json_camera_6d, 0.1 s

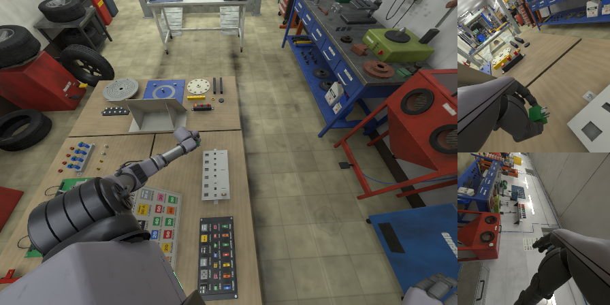R 507 361 363, 95 17 25, 19 -98 -4, 96, tips 15 -12 123, 26 105 124, 5 106 125, -16 106 122, -40 102 103. L -213 -63 1018, 3 58 81, -9 81 -57, 12, tips 14 -28 124, 22 -64 125, 5 -44 63, -12 -43 55, -28 -40 51. Base. Camera 1763, 0 -49 -87
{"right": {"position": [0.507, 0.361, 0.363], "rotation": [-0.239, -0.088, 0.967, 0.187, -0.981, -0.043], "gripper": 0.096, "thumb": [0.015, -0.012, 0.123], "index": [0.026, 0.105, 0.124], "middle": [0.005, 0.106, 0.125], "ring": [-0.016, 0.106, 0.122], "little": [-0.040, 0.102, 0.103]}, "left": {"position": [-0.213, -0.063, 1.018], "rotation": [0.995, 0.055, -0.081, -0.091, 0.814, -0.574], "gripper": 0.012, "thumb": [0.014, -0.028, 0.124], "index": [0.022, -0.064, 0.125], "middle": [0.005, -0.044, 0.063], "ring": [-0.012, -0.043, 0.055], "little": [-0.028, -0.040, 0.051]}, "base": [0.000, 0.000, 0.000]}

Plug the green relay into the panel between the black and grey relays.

{"right": {"position": [0.507, 0.361, 0.363], "rotation": [-0.239, -0.088, 0.967, 0.187, -0.981, -0.043], "gripper": 0.096, "thumb": [0.015, -0.012, 0.123], "index": [0.026, 0.105, 0.124], "middle": [0.005, 0.106, 0.125], "ring": [-0.016, 0.106, 0.122], "little": [-0.040, 0.102, 0.103]}, "left": {"position": [-0.212, -0.058, 1.015], "rotation": [0.996, -0.086, 0.007, 0.074, 0.810, -0.582], "gripper": 0.000, "thumb": [0.017, -0.043, 0.120], "index": [0.021, -0.050, 0.121], "middle": [0.005, -0.044, 0.063], "ring": [-0.012, -0.043, 0.055], "little": [-0.028, -0.041, 0.051]}, "base": [0.000, 0.000, 0.000]}
